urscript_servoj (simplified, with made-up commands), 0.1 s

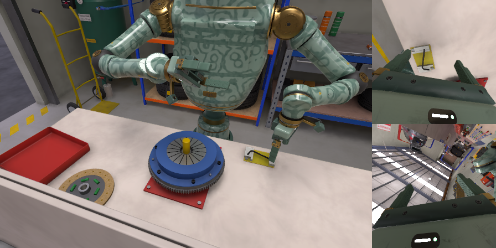R joints 64 34 -73 119 7 -8 22, 432 77 417, 30 95 13, -69 31 -65, 110. L joints 10 57 -27 130 94 -121 -24, 304 303 115, 0 1 -100, 92 -39 0, 110. Torso joints 401. Base. Camera 925 170 642, -75 -27 -60, -33 94 -1
right: servoj([1.1112, 0.5978, -1.2734, 2.0747, 0.1226, -0.1448, 0.3881])
right: rq_move(0)
left: servoj([0.1727, 0.9973, -0.4662, 2.2694, 1.6379, -2.1043, -0.4250])
left: rq_move(0)
set_torso([0.401])
set_base([0.000, 0.000, 0.0000])

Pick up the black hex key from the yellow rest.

right: servoj([1.0176, 0.6000, -1.1624, 2.0721, 0.4793, -0.3908, 0.5525])
left: servoj([0.1686, 0.9931, -0.4665, 2.2647, 1.6305, -2.1014, -0.4305])
set_torso([0.403])
set_base([0.000, 0.000, -0.0001])
